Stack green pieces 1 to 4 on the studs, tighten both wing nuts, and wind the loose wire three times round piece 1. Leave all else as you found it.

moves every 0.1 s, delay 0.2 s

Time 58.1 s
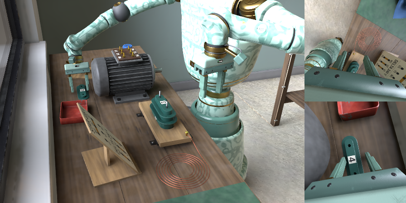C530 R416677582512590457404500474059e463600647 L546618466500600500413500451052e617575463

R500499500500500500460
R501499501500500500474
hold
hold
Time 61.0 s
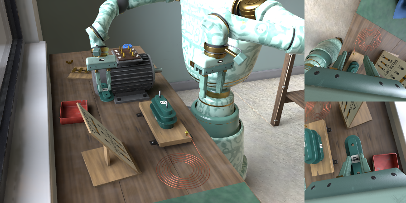C530 R460644518512589457404500473025e465580610 L545618466500600500413500451052e617575463

R553491485500499500500
R551491493
R545493500
R532495503
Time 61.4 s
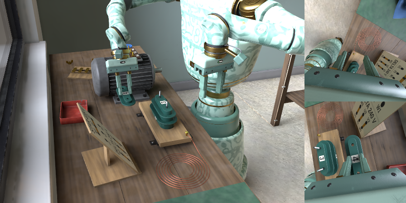C530 R482641509512590457404500472025e469576603 L546618466500600500413500451052e617575463

R520497504
R509498502
R503499501
hold
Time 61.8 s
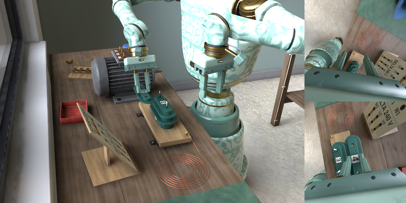C530 R494639510512590457404500472025e470574602 L546618466500600500413500451052e617575463

hold
hold
R507499502
R515500503e502493497
R525501505
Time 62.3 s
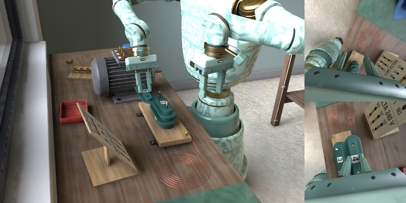C530 R494639510513590457404500472025e470573602 L546618466500600500413500451052e617575463

R531501507
R532502508
R528503507
R517505504
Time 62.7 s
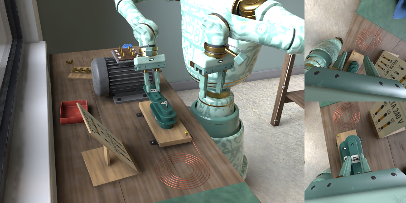C530 R505640512512590457404500472025e471570599 L546618466500600500413500451052e617575463

R507507502
R502508501
R501508500
R500508500
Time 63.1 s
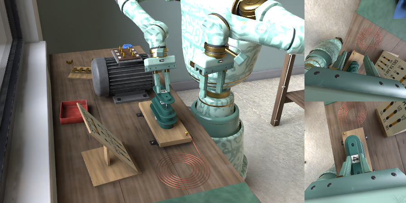C530 R512643513513590457404500472025e472571598 L546618466500600500413500451052e617575463

R500509501
R500509501
R500509500
R500509500
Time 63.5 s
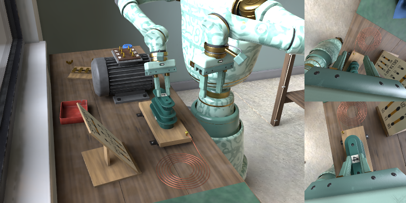C530 R512647513513590457404500472025e473574597 L546618466500600500413500451052e617575463

R500507500
R500504501
hold
hold
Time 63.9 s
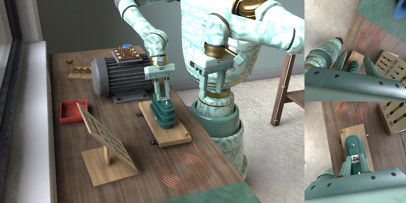C530 R512650513513590457404500472025e473577597 L546618466500600500413500451052e617575463

hold
R501499500500500500518
hold
hold
